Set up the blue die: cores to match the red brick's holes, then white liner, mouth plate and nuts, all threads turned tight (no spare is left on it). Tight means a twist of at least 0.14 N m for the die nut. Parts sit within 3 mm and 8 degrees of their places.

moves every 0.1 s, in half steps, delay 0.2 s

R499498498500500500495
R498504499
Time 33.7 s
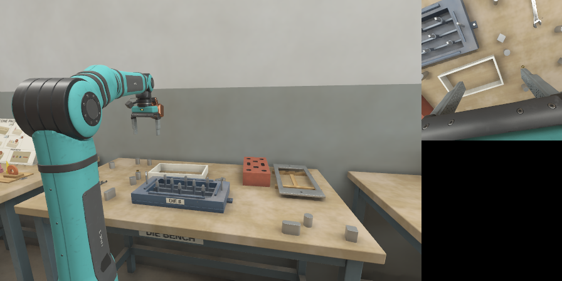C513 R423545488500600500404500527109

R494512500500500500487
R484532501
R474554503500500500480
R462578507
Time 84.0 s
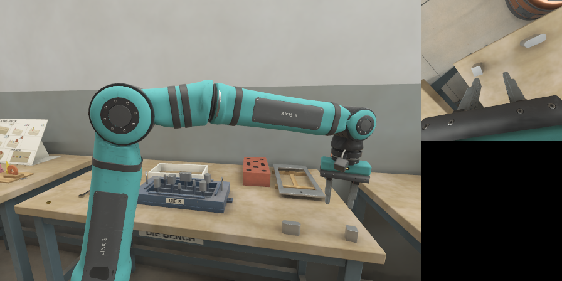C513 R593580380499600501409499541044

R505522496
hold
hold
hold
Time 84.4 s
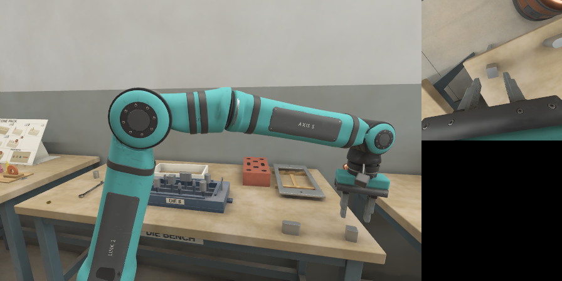C513 R598586378500600500408499539044

R498508501499502498500
R498524501499504498500
R498542501500504500500
R498554501
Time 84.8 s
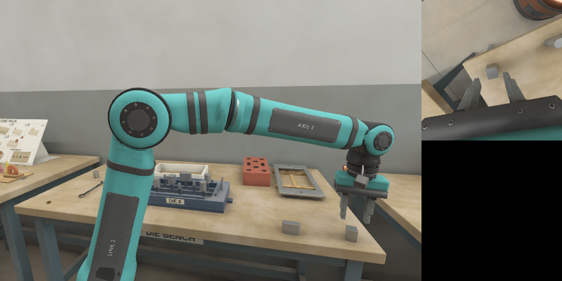C513 R598589378500600500408500540044

R498552501500502500500
R497540499
R496522500
R497508499
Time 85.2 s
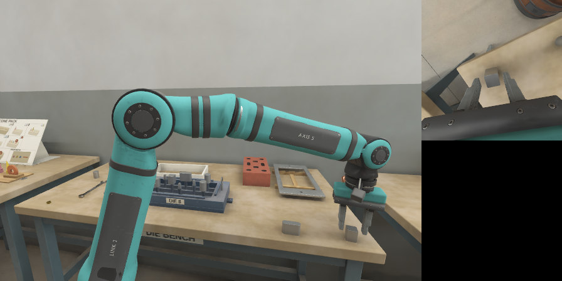C513 R598598379500600500409500541044

R497500499
R497498499500500500460
R497496499500500500460
R497496499500500500462
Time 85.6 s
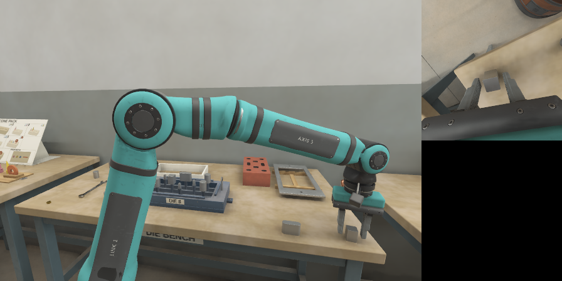C513 R598599379500600500409500541038

hold
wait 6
R497484499
R497468499
R494438501
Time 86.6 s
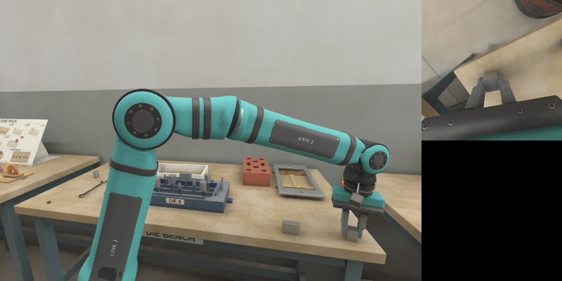C513 R598599379500600500409500541026

R488414503
R469392514500498500500
R446388526
R418406541500496500500
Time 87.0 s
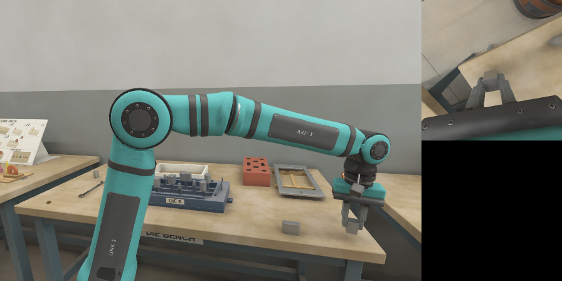C513 R596586380500600500409500541026

R394432553502494499500
R380464561500494500500
R375482564501494502500
R373494565501494502500
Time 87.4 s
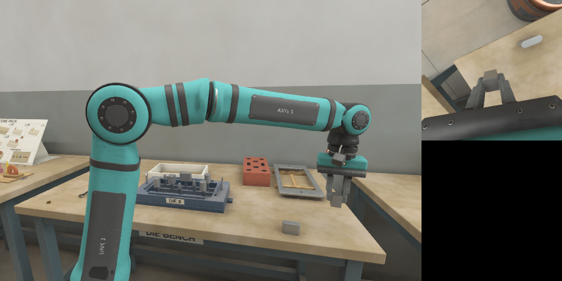C513 R582573387501600500408501538026

R373496566503494501500
R371498565502494499500
R371496566500494500500
R373498566501492502500
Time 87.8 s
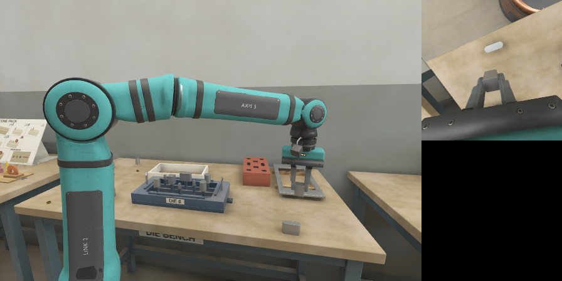C513 R560572399500600500406501535026

R373498567501492502500
R372498565503494501500
R372496565503494501500
R372496566503494501500
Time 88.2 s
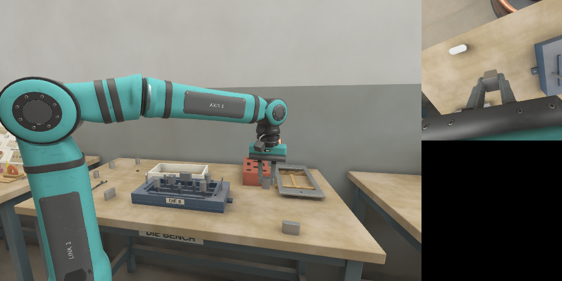C513 R538573410501600499405501531026

R372498567501494502500
R372498568501494502500
R371498566501494502500
R373498566502492501500
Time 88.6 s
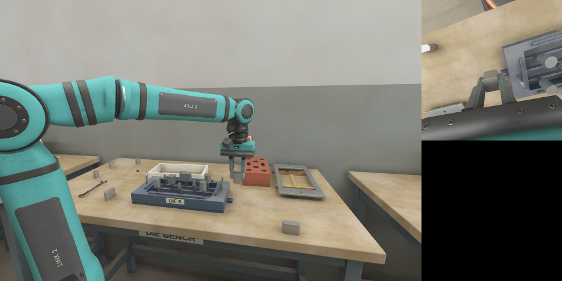C513 R513572424501600499404501527026

R374500565
R385504560502494501500
R399506551
R427510538500496502500
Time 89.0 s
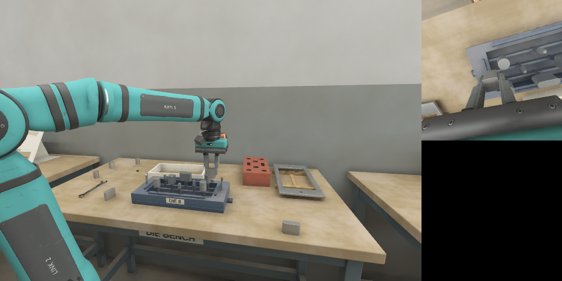C513 R493573434501600500403501523026

R454510525
R478508513
hold
hold
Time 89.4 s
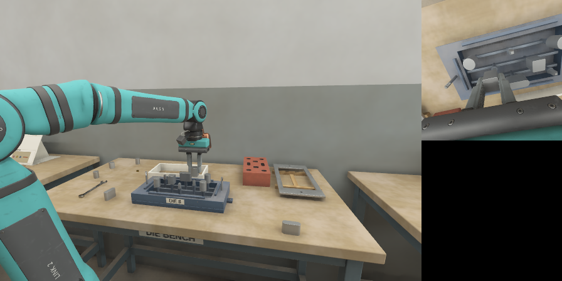C513 R481575440500600500402500521026

hold
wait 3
R502498498
hold
hold
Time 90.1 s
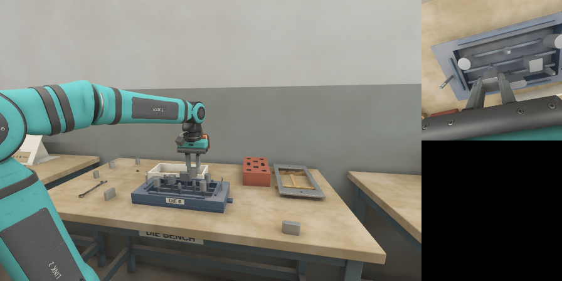C513 R481575441500600500402500521026

hold
R498506498
R498514498
R500522498
R500526498
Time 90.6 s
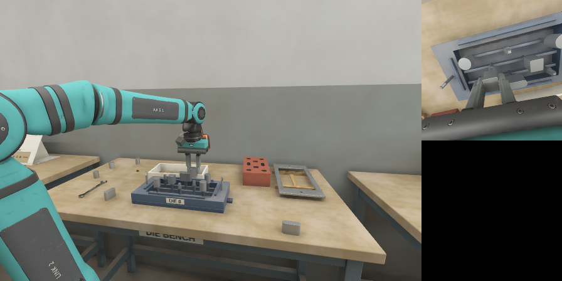C513 R481576441500600500402500521026

R500528498
R500528498
R500526498
R500522498
